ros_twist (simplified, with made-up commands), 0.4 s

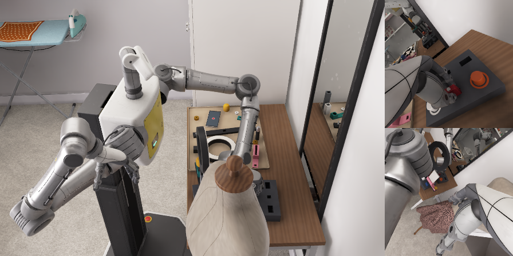R 129 -428 570, -3 -22 -97, 76 63 -17, 104, tips 9 -10 133, 25 112 135, 7 113 135, -11 113 131. L 546 28 73, 2 0 -100, -98 -19 -2, 14, tips 16 -34 134, 26 -64 136, 8 -65 136, -11 -46 60. Base. Camera 588 -1190 1515, -19 73 -65, 98 22 -4

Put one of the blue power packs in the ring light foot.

right_twist: {linear: {x: 0.000, y: 0.000, z: 0.000}, angular: {x: 0.00, y: 0.00, z: 0.00}}
right_gripper: {position: 0.104}
right_thumb: {thumb_x: 0.000, thumb_y: 0.000, thumb_z: 0.000}
right_index: {index_x: 0.000, index_y: 0.000, index_z: 0.000}
right_middle: {middle_x: 0.000, middle_y: 0.000, middle_z: 0.000}
right_ring: {ring_x: 0.000, ring_y: 0.000, ring_z: 0.000}
left_twist: {linear: {x: -0.001, y: -0.001, z: 0.003}, angular: {x: 0.00, y: 0.00, z: 0.00}}
left_gripper: {position: 0.025}
left_thumb: {thumb_x: -0.001, thumb_y: 0.007, thumb_z: 0.000}
left_index: {index_x: 0.000, index_y: -0.013, index_z: -0.001}
left_middle: {middle_x: 0.000, middle_y: -0.011, middle_z: -0.002}
left_ring: {ring_x: 0.000, ring_y: 0.005, ring_z: 0.023}
cmd_vel: {linear: {x: 0.000, y: 0.000}, angular: {z: 0.000}}
